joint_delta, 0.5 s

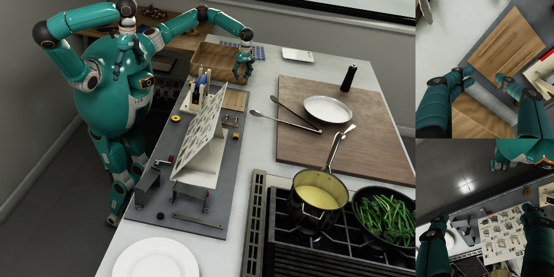R joints 4 143 42 93 -31 108 127, 278 -265 405, 0 0 -100, 0 100 0, 126, tips 0 -75 146, 12 74 147, -12 74 147. L joints 108 91 -102 88 -69 79 -106, 469 451 133, 8 -5 -100, -51 -86 0, 37, tips 0 28 146, 12 -27 147, -12 -26 147. Torso joints 485. Base. Camera 1079 -1224 1078, -33 71 -62, 87 49 10

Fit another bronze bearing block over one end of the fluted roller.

R499500500499500500499500 L500499500499500500500499t500500500i500500500m500500500 B489516357
